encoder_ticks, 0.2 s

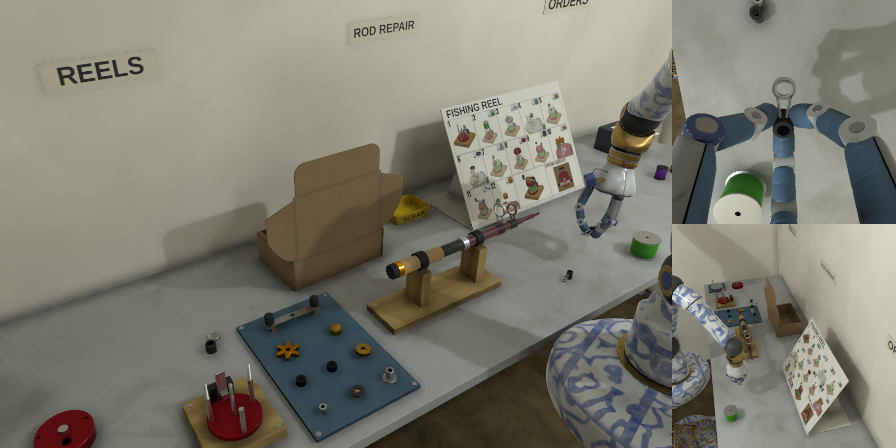R joints 48 15 -8 118 15 58 -20, 295 -254 78, 7 24 -97, 71 -69 -12, 9, tips 0 -13 146, 11 6 146, -11 6 146. Torso joints 437. Base. Camera -3 871 703, 59 -63 -51, -73 -68 -1
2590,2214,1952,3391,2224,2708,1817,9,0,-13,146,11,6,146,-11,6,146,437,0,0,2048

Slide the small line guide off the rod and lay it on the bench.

2502,2179,1944,3479,2097,2548,1964,0,0,0,139,-4,-4,136,5,-3,136,437,0,0,2048
